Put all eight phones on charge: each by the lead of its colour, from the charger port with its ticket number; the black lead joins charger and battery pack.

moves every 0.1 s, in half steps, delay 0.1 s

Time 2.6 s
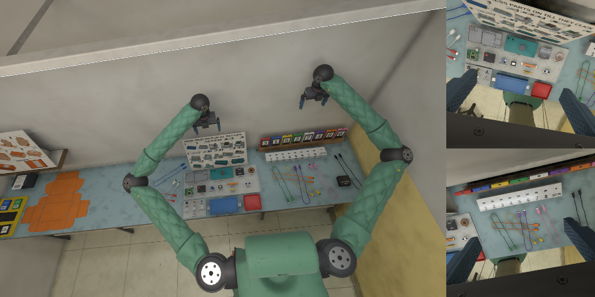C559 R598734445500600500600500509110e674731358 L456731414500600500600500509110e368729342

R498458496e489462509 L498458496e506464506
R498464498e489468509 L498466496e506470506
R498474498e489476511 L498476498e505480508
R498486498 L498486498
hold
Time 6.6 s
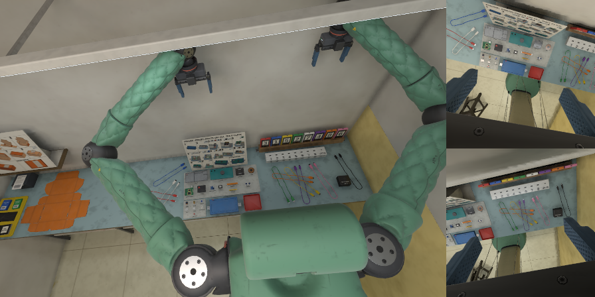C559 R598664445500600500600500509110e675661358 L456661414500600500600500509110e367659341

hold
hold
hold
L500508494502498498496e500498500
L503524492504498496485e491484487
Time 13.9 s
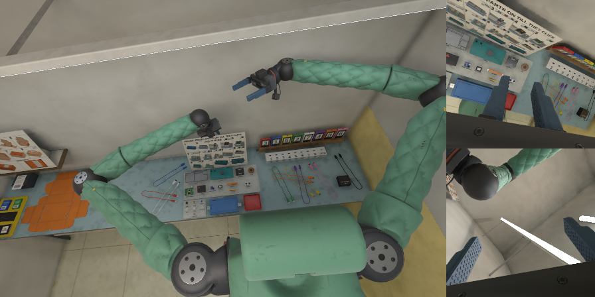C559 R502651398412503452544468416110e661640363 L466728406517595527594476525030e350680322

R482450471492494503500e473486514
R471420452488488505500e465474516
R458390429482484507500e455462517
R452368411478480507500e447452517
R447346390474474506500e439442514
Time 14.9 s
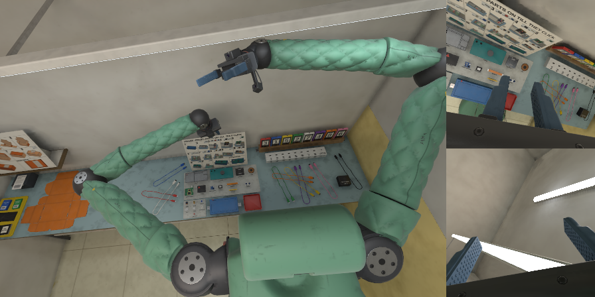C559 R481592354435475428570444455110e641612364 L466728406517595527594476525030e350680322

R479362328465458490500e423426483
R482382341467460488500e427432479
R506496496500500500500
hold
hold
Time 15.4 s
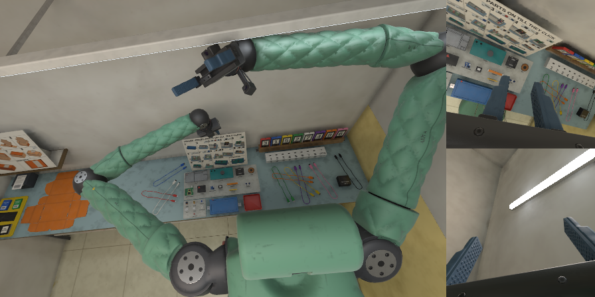C559 R477572331449464422574436481110e631601361 L466728406517595527594476525030e351680323

hold
L500498498
E500499
E500485
E501458
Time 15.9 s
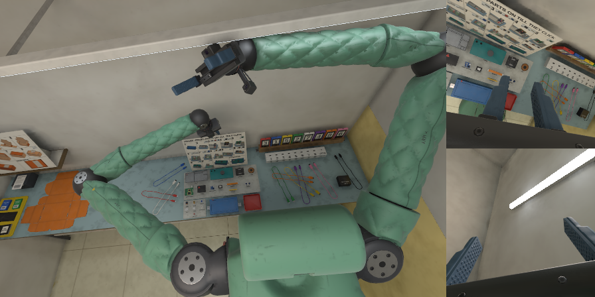C559 R477572332448464422574435481110e631600361 L466728406517595527594476525030e351680323

E502424
E503393
E504372
E504365
E504373
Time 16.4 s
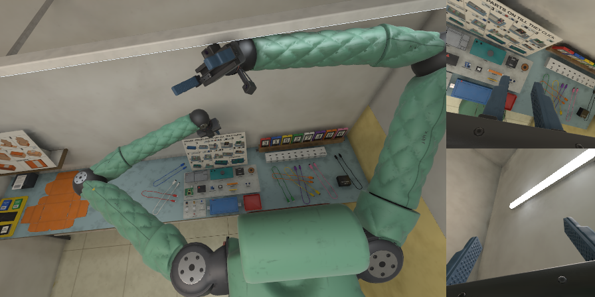C559 R477572332448464422574435480110e631600361 L466728406517595527594476525030e351680323

E503395
E502430
hold
hold
hold
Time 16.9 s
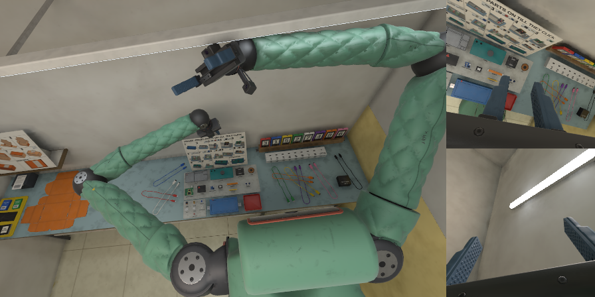C559 R477572332448464422574436480110e631600361 L466728406517595527594476525030e351680323

hold
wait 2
R502500496
R502510496
R504520496
R504528496e495516514
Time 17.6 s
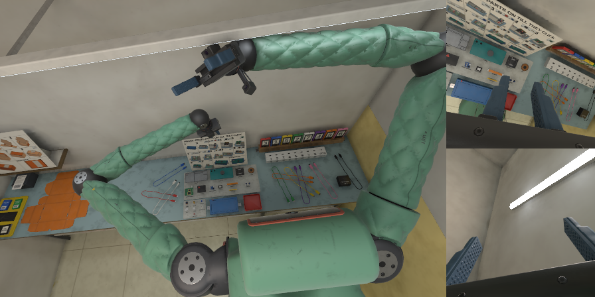C559 R477573331448465422574436480110e631601361 L466728406517595527594476525030e351680323

R504530498
R504532498
R504536498
R504550498e496526520
R504564496e496530522
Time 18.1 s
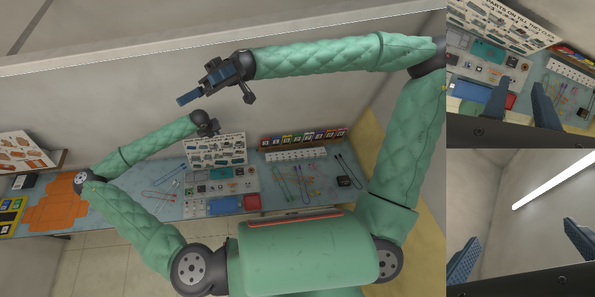C559 R477582331448464422574436480110e631605364 L466728406517595527594476525030e351680323

R505584494e495544530
R504600496e495552534
R504606498e491556535
R504606498e489556535
R502600498e489556533
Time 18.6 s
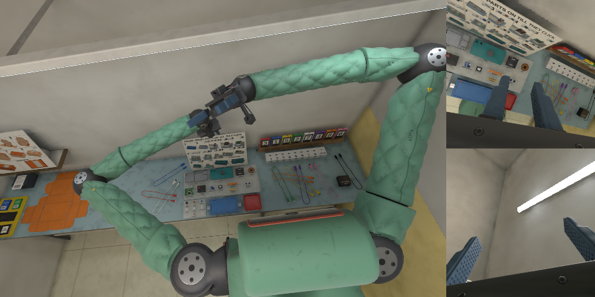C559 R477603331448464422574436480110e632615370 L466728406517595527594476525030e351680323

R502586496e487546527
R503560494
R503536494
R505514494
hold
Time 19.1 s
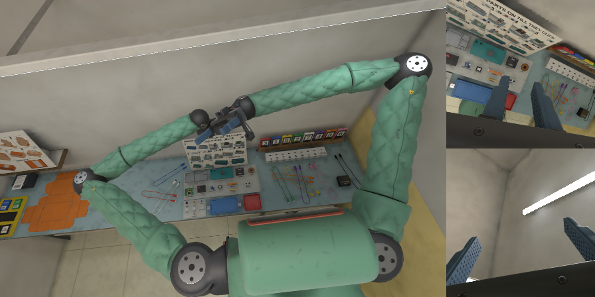C559 R477626332448464422574436480110e630625375 L466728406517595527594476525030e351680323

hold
R502496498
hold
hold
R504498498
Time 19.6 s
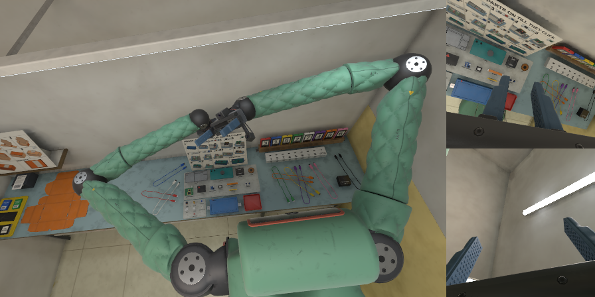C559 R477627331448464422574436480110e630626376 L466728406517595527594476525030e351680323

hold
hold
hold
hold
R502500500500502498500
R497504506502506496500
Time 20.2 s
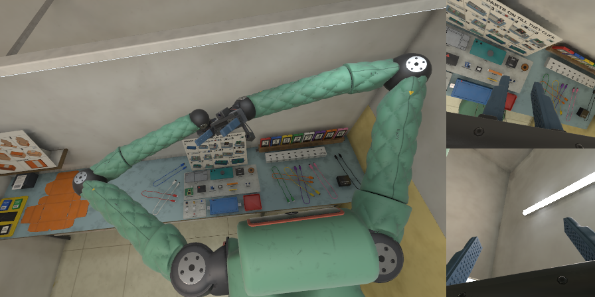C559 R477627332448465422574435480110e630626376 L466728406517595527594476525030e351680323

R495510512504512496500e508518505
R494516520505516494500e516530505
R493522530505520490500e520532504
R491526537507526489500e524534502
R490532545507530489500e528538503
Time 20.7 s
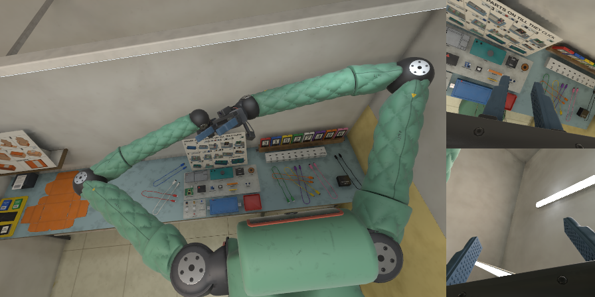C559 R475631337437470428567432470110e634629375 L466728406517595527594476525030e351680323

R491536555507534487500e532542501
R492540566507538485500e538542497
R497542574507542485500e537546495
R504548585507544485500e539550494
R511548597507548485500e543548490
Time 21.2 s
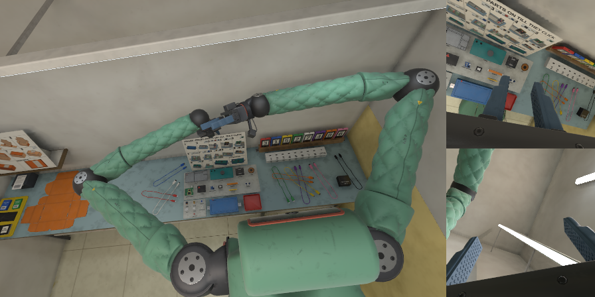C559 R472643356412486454541428444110e645640374 L466728406517595527594476525030e351680323

R521548604507552485500e541550488
R530546607505552484500e541548486
R540546612503554484500
R550544611503554486500
R559542606503552488500
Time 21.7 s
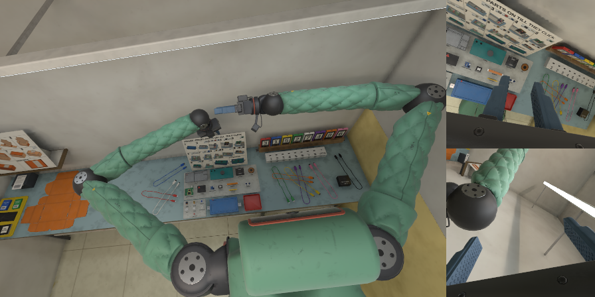C559 R479657386400501500499428431110e658653370 L466728406517595527594476525030e350680323

R567538601503550488500e536536479
R574536595501550488500e532530479
R575530585501546490500e530530481
R575528577501544492500e528532482
R574524567503540494500
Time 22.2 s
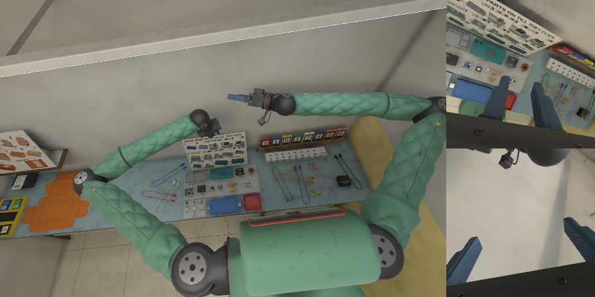C559 R497667413411510544462431438110e669663363 L466728406517595527594476525030e350680322

R567520554503534494500
R560514544500530496500
R549510533500524498500
R536506521500516498500
R521502510500510498500
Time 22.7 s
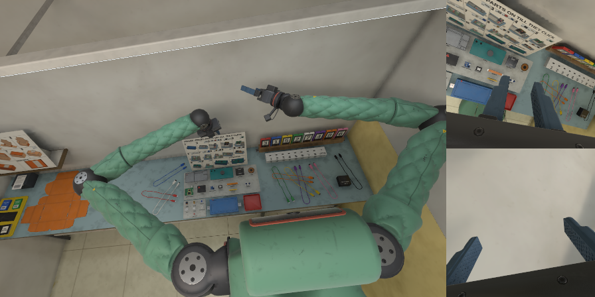C559 R513672426426513566444433451110e676669358 L466728406517595527594476525030e350680322

R508500503
hold
hold
R500496496
hold
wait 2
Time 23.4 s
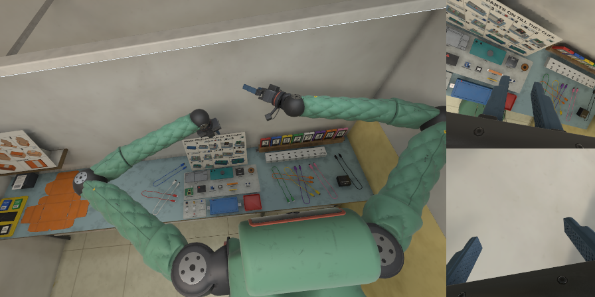C559 R515673427428514569442434453110e676669357 L466728406517595527594476525030e350680323

hold
R500498496
hold
R500496496
R500496496
Re493514507
Re491532509
Re491550511
Re491558509
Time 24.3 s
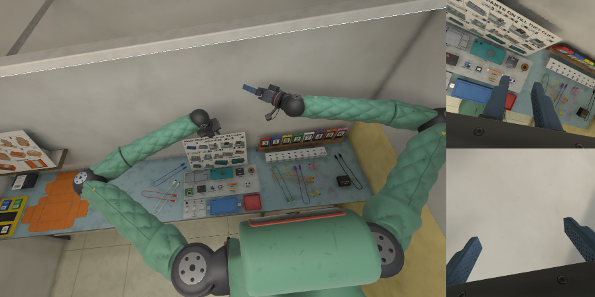C559 R515673427428514569442434453110e676671357 L466728406517595527594476525030e350680322

Re485564511
Re487562509
Re483562509
R500496496e481564508
Re479566508
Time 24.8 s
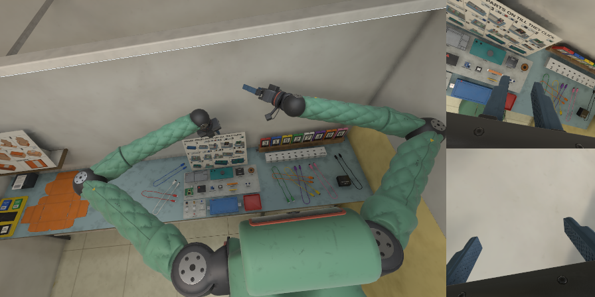C559 R515673427428514568442434453110e675686358 L466728406517595527594476525030e350680322

Re481566506
Re477566506
Re475566506
Re476568504
Re472570503
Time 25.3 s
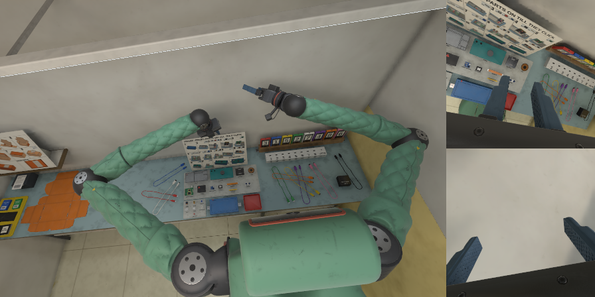C559 R515673427428514568442434453110e670703359 L466728406517595527594476525030e350680322

Re468568503
Re464572503
Re460572502
Re458572500
Re456574498
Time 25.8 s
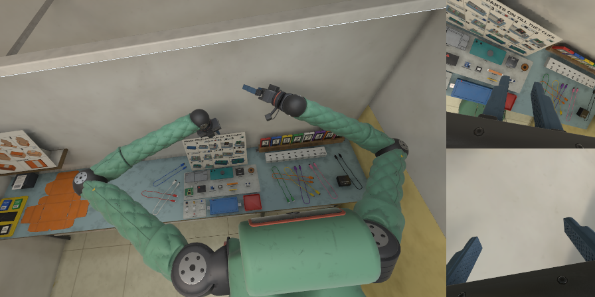C559 R515673427428514568442434453110e663721359 L466728406517595527594476525030e350680322

Re450574497
Re448572497
Re442572497
Re438572494
Re434570494
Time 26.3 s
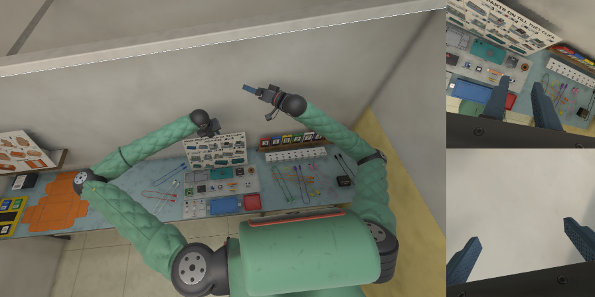C559 R515673427428514568442434452110e650739358 L466728406517595527594476525030e350680322

Re430570492
Re426566491
Re423564489
Re419562489
Re415560488
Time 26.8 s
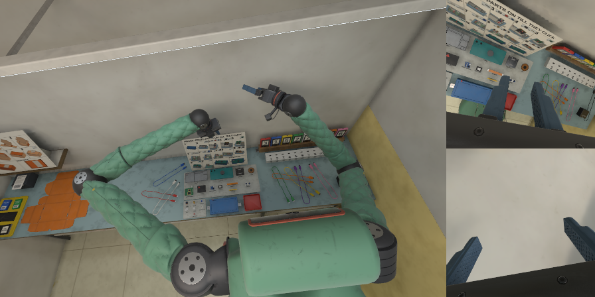C559 R515673427428514568442434452110e632757356 L466728406517595527594476525030e350680322

Re409556486
Re423544487
hold
hold
hold
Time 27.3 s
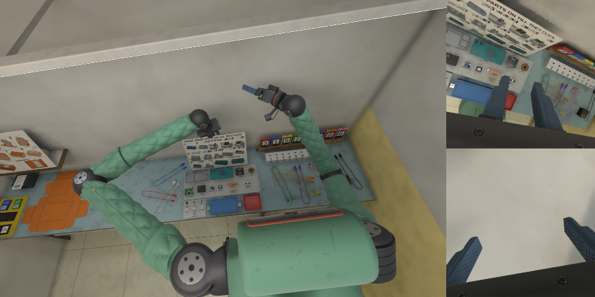C559 R514673427428514568442434452110e614769352 L466728406517595527594476525030e351680323

hold
hold
Re486506499
Re462516495
Re441526491
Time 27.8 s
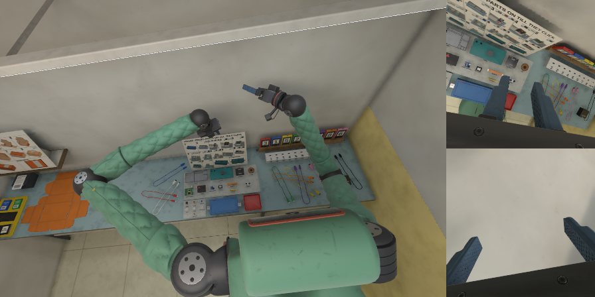C559 R515673427428513569442434453110e614769352 L466728406517595527594476525030e351680323

Re431528488
Re429528485
Re425524485
Re425522485
Re435518488
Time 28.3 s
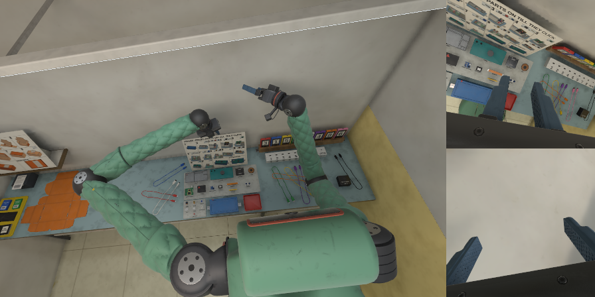C559 R514673427428514568442434452110e596776349 L466728406517595527594476525030e351680323

hold
hold
hold
B500500499
B499497492
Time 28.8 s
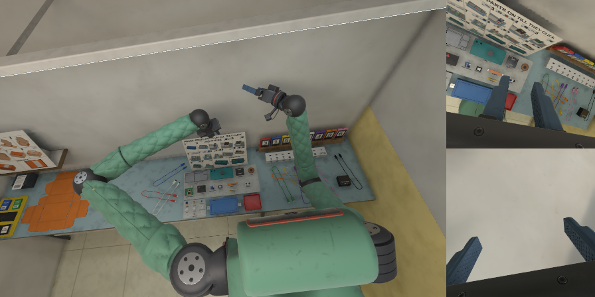C559 R515673427428513569442434452110e588778347 L466728406517595527594476525030e351680323

B498492480
B497487466
B496482454
B494477443
B493473433
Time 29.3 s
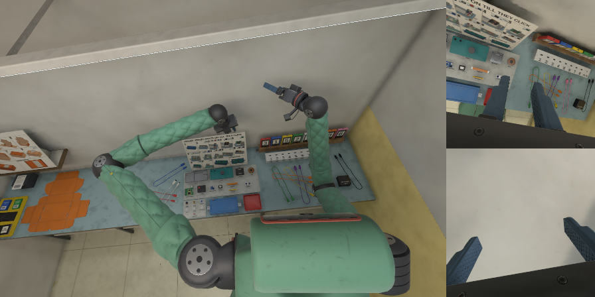C559 R538673426435514575438434458110e605778340 L487728410520595525596476516030e366680339

R504496494 B492472429
B492471426
B492472428
B492473432
B493476437
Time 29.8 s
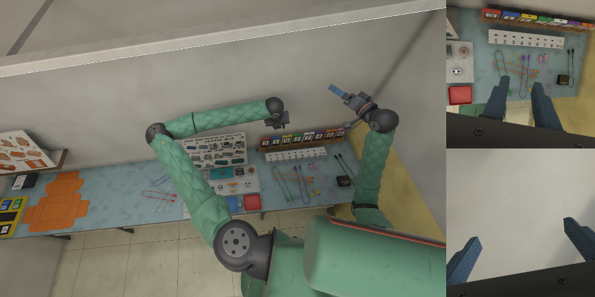C559 R608673410459513590429434478110e643778312 L555728408526595518596476488030e412680372

B495480447
B496484461
B498490475
hold
hold
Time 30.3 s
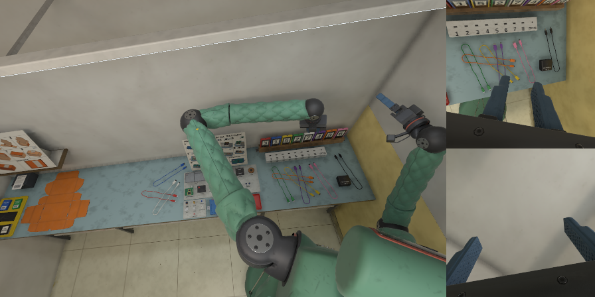C559 R644673393473513595426434489110e664778289 L591728400528595515594477474030e447680388

hold
hold
hold
hold
hold
